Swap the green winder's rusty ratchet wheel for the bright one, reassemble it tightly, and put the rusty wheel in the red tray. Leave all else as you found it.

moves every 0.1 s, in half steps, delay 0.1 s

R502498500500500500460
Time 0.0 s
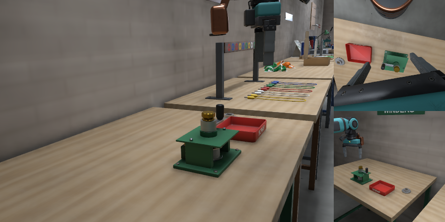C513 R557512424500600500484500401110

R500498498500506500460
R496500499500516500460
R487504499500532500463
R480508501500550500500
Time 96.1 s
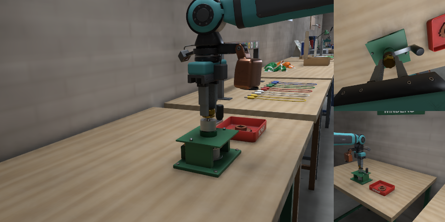C513 R524543426500600501563500578029

hold
hold
R502498500500522500500
R502498500500550500500
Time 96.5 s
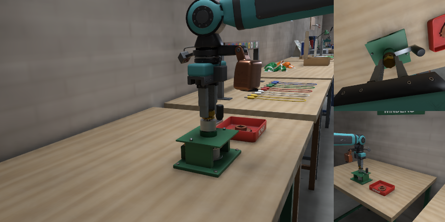C513 R524543426500600500563500578029

R502498500500584500500
R502498500500608500500
R502498500500622500500
R502498500500626500500
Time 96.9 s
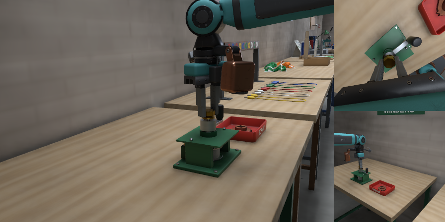C513 R524543426500600500594500534029

R502498500500628500500
R502498500500628500500
R502498500500628500500
R502498500500626500500
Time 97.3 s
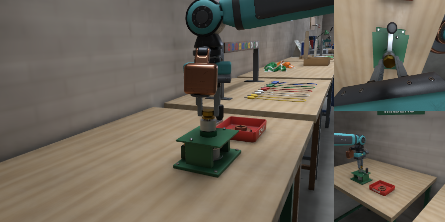C513 R524543426500600500589500455029

R502498500500626500500
R502498500500628500500
R502498500500628500500
R502498500500628500500
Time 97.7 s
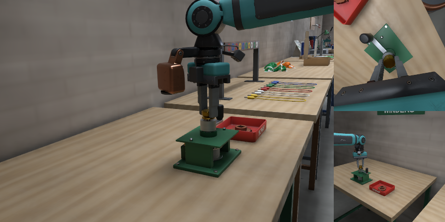C513 R524543426500600500529500404029

R502498500500626500500
R502498500500626500500
R502498500500628500500
R502498500500628500500
